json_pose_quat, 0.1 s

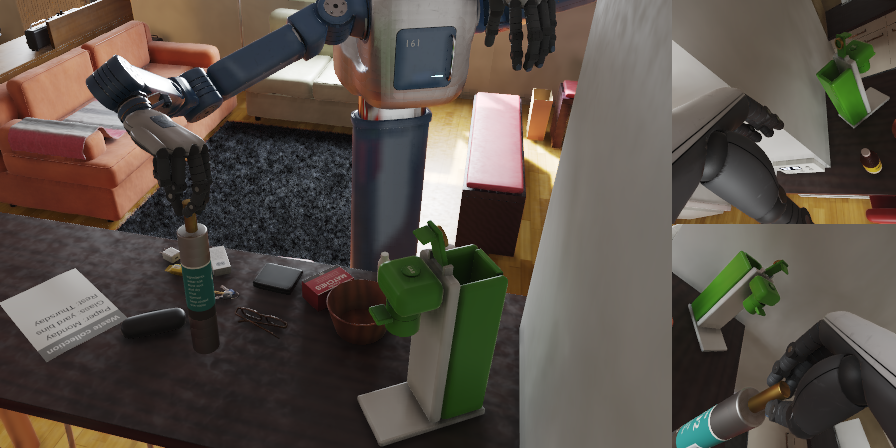R 798 -682 431, 36 3 -93, 62 74 26, 13, tips 21 41 177, 35 77 178, 9 73 177, -15 61 80, -31 59 72. L 604 26 635, 0 0 -100, -100 0 0, 136, tips 21 16 175, 30 -149 177, 6 -149 178, -18 -150 173, -40 -147 146. Camera 1801 -592 1033, -82 16 -55, 19 98 0
{"right": {"position": [0.798, -0.682, 0.431], "rotation": [0.165, 0.352, 0.918, 0.079], "gripper": 0.013, "thumb": [0.021, 0.041, 0.177], "index": [0.035, 0.077, 0.178], "middle": [0.009, 0.073, 0.177], "ring": [-0.015, 0.061, 0.080], "little": [-0.031, 0.059, 0.072]}, "left": {"position": [0.604, 0.026, 0.635], "rotation": [0.000, -0.707, 0.707, 0.002], "gripper": 0.136, "thumb": [0.021, 0.016, 0.175], "index": [0.030, -0.149, 0.177], "middle": [0.006, -0.149, 0.178], "ring": [-0.018, -0.150, 0.173], "little": [-0.040, -0.147, 0.146]}}

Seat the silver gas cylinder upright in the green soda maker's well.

{"right": {"position": [0.796, -0.681, 0.486], "rotation": [0.157, 0.352, 0.920, 0.073], "gripper": 0.000, "thumb": [0.025, 0.075, 0.165], "index": [0.030, 0.060, 0.171], "middle": [0.008, 0.062, 0.171], "ring": [-0.014, 0.062, 0.079], "little": [-0.030, 0.059, 0.072]}, "left": {"position": [0.602, 0.027, 0.635], "rotation": [0.000, -0.707, 0.707, 0.001]}}
